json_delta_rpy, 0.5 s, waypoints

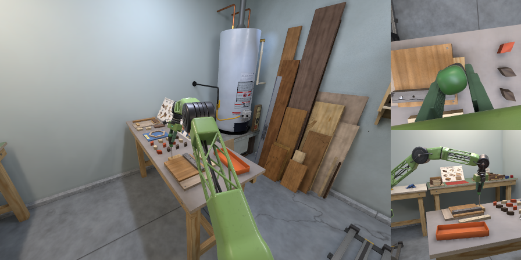R 1047 165 170, -17 30 -94, 86 50 0, 33. Base. Camera 32 177 670, 91 -17 -38, -19 -98 0

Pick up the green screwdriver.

{"arm": {"position": {"x": -5.2, "y": 7.0, "z": -22.8}, "rotation": {"roll": -3.4, "pitch": -2.0, "yaw": 0.1}, "grip": 0.00}, "base": {"forward": 0.1, "left": -0.2, "turn_left": 0.0}}
